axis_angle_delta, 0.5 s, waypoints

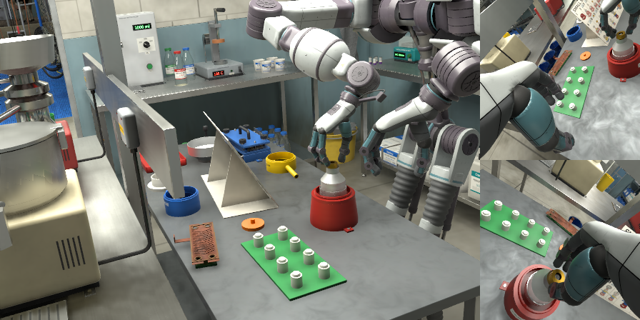R 503 180 207, 0 -1 -100, 99 -13 0, 32, tips 24 31 153, 33 82 154, 9 84 154. L 569 540 304, 1 0 -100, -65 76 -1, 69, tips 21 -13 153, 34 -102 155, 9 -103 155. Base. Camera 1266 1349 716, -35 -88 -34, -91 40 -9

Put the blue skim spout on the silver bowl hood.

right position: 0.0 0.0 7.7; rotation: 0.23 -0.40 -0.89 0.6; gripper: 3.4; thumb: -0.2 0.0 0.0; index: 0.1 0.4 0.0; middle: 0.0 0.1 0.0
left position: 0.0 0.0 0.0; gripper: 7.0; index: 0.0 0.0 0.0; middle: 0.0 0.0 0.0
base: 0.0 0.0 0.0
